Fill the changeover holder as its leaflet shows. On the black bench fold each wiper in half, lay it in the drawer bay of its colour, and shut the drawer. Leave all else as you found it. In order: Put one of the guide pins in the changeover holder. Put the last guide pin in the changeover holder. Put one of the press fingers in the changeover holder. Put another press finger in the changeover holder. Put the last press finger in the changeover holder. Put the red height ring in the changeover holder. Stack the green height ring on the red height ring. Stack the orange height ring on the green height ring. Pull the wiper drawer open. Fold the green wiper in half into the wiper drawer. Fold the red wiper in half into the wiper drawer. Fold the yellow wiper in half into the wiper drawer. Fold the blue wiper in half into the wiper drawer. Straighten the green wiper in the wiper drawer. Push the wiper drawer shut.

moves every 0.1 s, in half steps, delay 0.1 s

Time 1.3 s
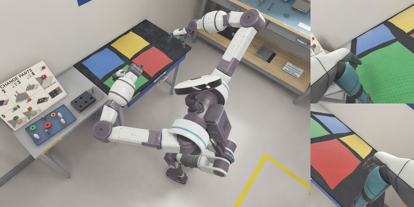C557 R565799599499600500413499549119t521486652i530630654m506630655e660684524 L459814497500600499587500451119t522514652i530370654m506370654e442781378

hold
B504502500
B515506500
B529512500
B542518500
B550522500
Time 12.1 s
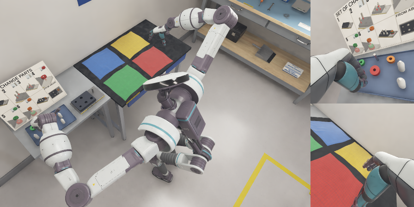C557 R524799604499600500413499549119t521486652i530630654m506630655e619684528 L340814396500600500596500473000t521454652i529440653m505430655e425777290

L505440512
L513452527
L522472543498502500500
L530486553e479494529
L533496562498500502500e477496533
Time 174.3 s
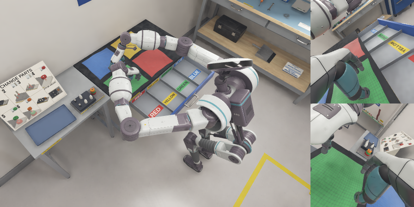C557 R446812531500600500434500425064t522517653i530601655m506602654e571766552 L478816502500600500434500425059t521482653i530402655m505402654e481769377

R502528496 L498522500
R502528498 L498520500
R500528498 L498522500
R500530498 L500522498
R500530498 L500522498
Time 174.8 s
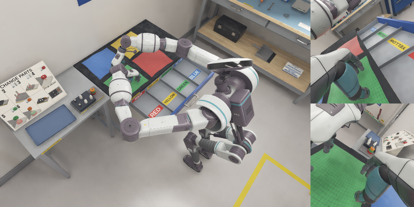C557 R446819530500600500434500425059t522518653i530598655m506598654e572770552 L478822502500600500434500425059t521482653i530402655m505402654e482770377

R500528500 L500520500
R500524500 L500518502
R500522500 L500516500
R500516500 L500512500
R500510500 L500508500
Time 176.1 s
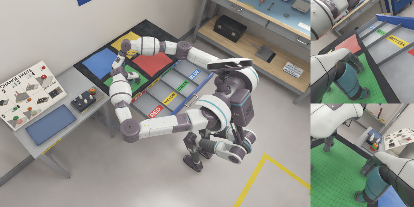C557 R446828530500600500434500425059t522518653i530598655m506598654e572775552 L477828502500600500434500425059t521482653i530402655m505402654e482773377

R500506500 L500506500
R500506500 L500508500
R500508500 L500508500
R500508500 L500506500
L500508500
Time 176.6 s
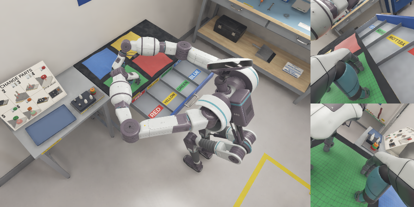C557 R446829530500600500434500425059t522518653i530598655m506598654e572776552 L478829502500600500434500425059t521482653i530402655m505402654e482773377

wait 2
Rt500499500 Li500499500
Lt501500501
Ri501500499
hold
Li500499500
hold
Rt500499501i500500501 Lt502500500
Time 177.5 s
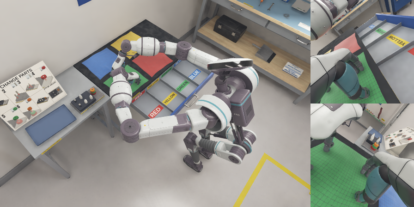C557 R446829530500600500434500425059t521518653i530598654m506598654e572776552 L478829502500600500434499425059t521482654i530402655m505402654e482773377

R498508500500500498500 L498508500500500500500
R498510500502500498500
R498510500502500498500i499500500 L500510500498498502500i500499500
R500510502502500498500
R500510502502500496500 L500510502498500502500
R498510502t500500499i500501500 Lt499500499
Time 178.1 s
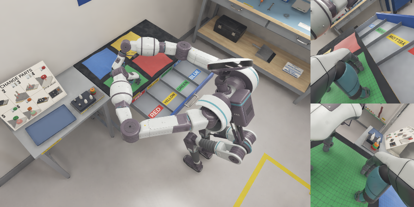C557 R446829529501600501434501425060t521517654i530597654m506598654e571776551 L478829502499600499434498424059t522482654i530402654m506402654e482773377

R498512502502500498500 L498508500
hold
Ri500502500
L498510500
R498510502i500502501m500501501
Lt500500501m501500501
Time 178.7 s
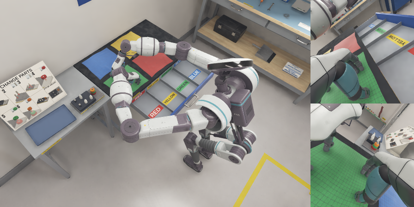C557 R446829529501600501434502425060t521517653i530597654m506598654e571776551 L478829502499600499434498425059t522482653i530402654m506402654e482773377

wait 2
Rt500503500i500498500m500497500 Lt500498500i500501500m500502500
R498512502500500500500t500505501i500495500m500495500 L498510500498500500500t500495500i500504500m500505500
Ri500495500m500494500 Li500505500
R500510504t500504500i500494500m500494500 L498510500498500500500t500495500m500505500
Rt500505500i500494500m500498500 Lt500496500i500505500m500500499
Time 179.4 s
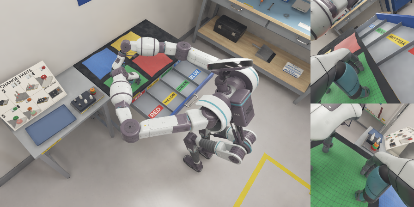C557 R446829529500600500434500424054t521521654i530595655m506596655e571776551 L478829502499600500434499425055t522479654i530403654m506403655e482773377

Ri500494500m500499500 Lt500496500i500505500m500499500
R500512504t500504500i500493500 Lt500495500i499500500
Rt500505500 Lt500495500i500501500
Ri500497499 Lt500495500
Rt500505500i500498499 Lt500494499i500501500
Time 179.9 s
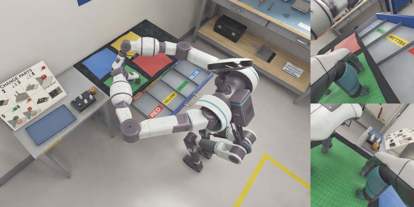C557 R446829529500600500434500425046t521526654i530591656m506595655e571776551 L478829502499600499434499425052t521475654i530404655m506403655e482773377

R502510506t500505499 Lt500494499i500501500
R500510504t500505500
Rt500504500 L498508500t500497500
Rt500503500m500499500
R500512504t500504500 L498510500t500498500
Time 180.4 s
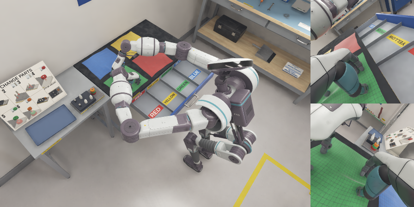C557 R446829529500600501434501425040t522533654i530589655m506597655e571776551 L478829502499600499434499425046t522469653i530404655m506403655e482773377

Rt500504500 Lt500497500
R500510504t500504500
Rt500505500m500499500
Rt500506499 Lt500497500
R498512502 Lt500496500
Rt500507499
R498510502m500499500 L500510500500500500500
Lt500495500
Lt500493498i500505499m500503499
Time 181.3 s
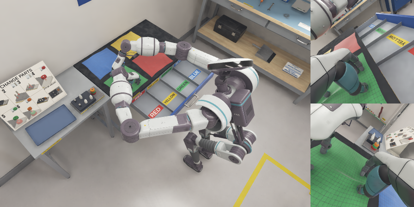C557 R446829529501600501434501425035t522538654i530589655m506598655e571776551 L478829502499600499434499425044t522467654i530403655m506403655e482773377

Rt500505500 Lt501482495i500512499m500507499
R498512502 L500508502t503472491i500519497m500511498
Rt500506499 L498508502t503474491i500518497m500509498
R498512500t499507499 Lt502483494i500516497m500508499
R498510500 Lt498521507i500494502m500497502
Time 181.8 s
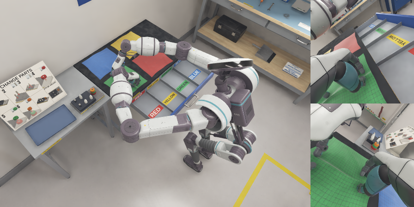C557 R446829530501600501434502425033t522540654i530589655m506598655e571776551 L478830502499600499434499425007t524443647i530418653m506412653e482773377

L498506500t497521508m500499502
Rt499507499 Lt498516507m500502502
Rt500506499 Lt499502502m500503501
Rt500507499 Lt499499501m500504500
Rt500507499 Lt499497500m500505500
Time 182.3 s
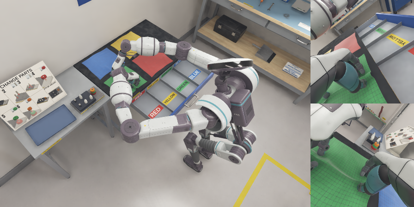C557 R446829530501600501434502425030t521543654i530589655m506597655e571776551 L478829502499600500434499425021t522456653i530416654m506415655e482773377

Lt499496500m500505500
R496510498t500508499 Lm500505500
Rt500509499 L500510502t500496500m500505500
R496508498 L500508502t500495499m500505500
Rt500511498 L500506502t500494499m500505500
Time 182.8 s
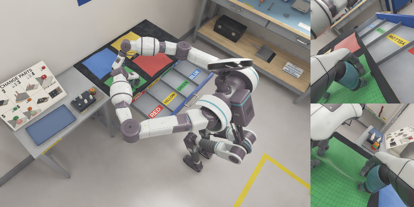C557 R446829530501600502434502425028t521544655i530589655m506597655e571776551 L478829502499600499434499425016t522454654i530414654m506422654e482773377

R496508500t501513496i500495499m500497499 Lm500505500
Rt502523491i500488497m500493498 Lm500505500
R498506500t503529487i500482496m500490498 Lt500497500m500505500
Rt503523489i500484496m500491498 Lt500497500m500505500
Rt502514493i500489497 Lm500505500
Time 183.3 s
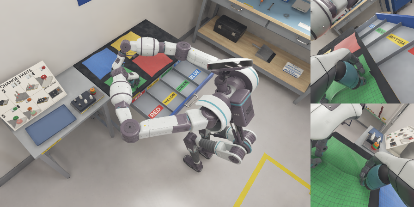C557 R446829529501600501434502425000t523566648i530580653m506591653e571776551 L478829502499600499434499425007t522449653i530414654m506429655e482773377

R500504500t502513494i499488496m500496499 L500504502t499496500m500506500
Ri499487496 Lm500506499
R500506500 Lt500494497i500503499m500503498
Rt503512494 Lt501482493i500512498m500506497
R498506502 Lt503472487i499518495m501509495
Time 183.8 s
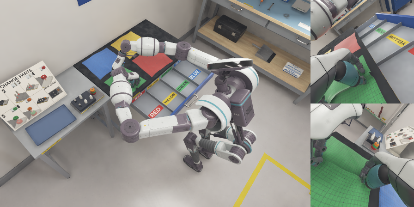C557 R446829529501600501434501425000t521570647i530581653m506584652e571776551 L478829502499600499434499425004t522448654i530413654m506435655e482773377

Lt503472487i499517495m501510495
Rt503512494 Lt502477489
hold
L500504500
hold
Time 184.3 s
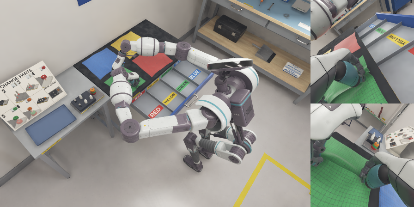C557 R446829529501600501434501425000t521570647i530581653m506584652e571776551 L478829502499600499434499425000t523441651i529421653m506435654e482773377

hold
L498506500
hold
hold
R498504500
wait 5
R500500502 L500500500
R500496502 L500496500
R498488500t503512494 L500488500
R498478498i500486496 L500478500
R500470498m500499500 L500470500
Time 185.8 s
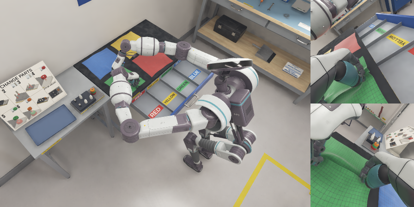C557 R446828530501600501434501425000t521570647i530581653m506584652e571776551 L478829502499600499434499425000t523440651i529421653m506435654e482773377

R502470500t500484506i500503501m500504502 L500470500
R500482502t500485506i499500501m500500503 L500482500
Ri499499501 L500494500
Rt500490502i500497501m500497501
Ri500496500m500495500
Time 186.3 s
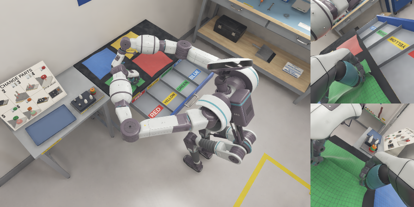C557 R446823530501600501434502425005t521557652i530581654m506585654e571773551 L478823502499600499434499425000t523440651i529421653m506436654e482772377

Ri500495500m500495500
Ri500495500m500495500
Ri500495500m500495500
Ri500495500m500495500
Ri500495500m500495500
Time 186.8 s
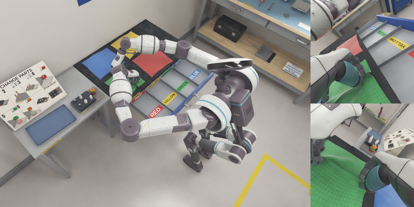C557 R446823530501600501434502425004t521552653i530575655m506578655e571773551 L478823502499600499434499425000t523440651i529421653m506436654e482772377

Ri500495500m500495500
Ri500494500m500495500
Ri500494500m500495500
Rm500494500
Rm500494499
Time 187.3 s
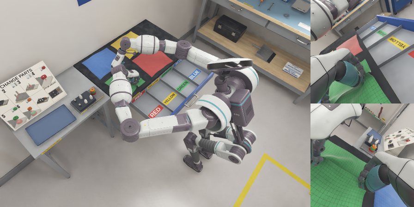C557 R446823530501600501434502425000t521551653i530567655m506571655e571773551 L478823502499600499434499425000t523440651i529421653m506436654e482772377

Rt501506498i500494498m500498499
Rt501505499i500496498
hold
hold
hold
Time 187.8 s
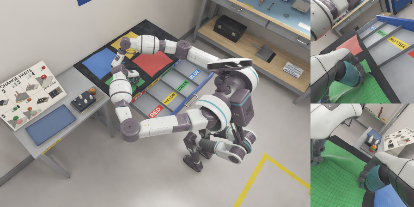C557 R446823530501600501434502425000t521552653i530566655m506567654e571773551 L478823502499600499434499425000t523440651i529421653m506436654e482772377

hold
hold
Rt500503499i500496499
hold
Rt500502499
hold
hold
hold
Ri500497499
hold
hold
hold
Ri499497499
hold
hold
hold
Ri500497499
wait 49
Rt500500499i500500499m500502500
R498498498t500487501i500512502m500513502
Rt500471501i501524501m500523501
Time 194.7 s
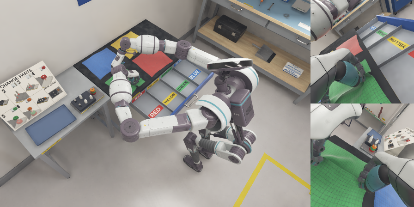C557 R446823530501600501434502425000t521551653i530566655m506567654e571773551 L478823502499600499434499425000t523440651i529421653m506436654e482772377

R498498496t500468500i500526500m500527500
R498498498i500520498m500520499
R498498498i499513499
R498498498t501497500
R498498496
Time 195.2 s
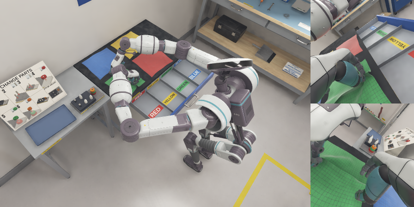C557 R445822529501600501434502425057t520518653i530595655m506597654e570773550 L478823502499600499434499425000t523440651i529421653m506436654e482772377

hold
R498498498
R498498498
R498496496498500502500
hold
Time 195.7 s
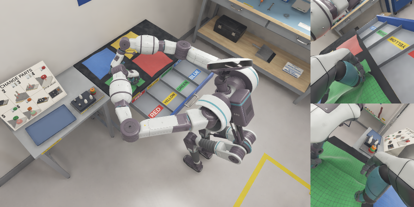C557 R445822528501600501434502425060t521518653i530598655m506598654e570772550 L478823502499600499434499425000t523440651i529421653m506436654e482772377

R498498498
R496498498
hold
hold
hold
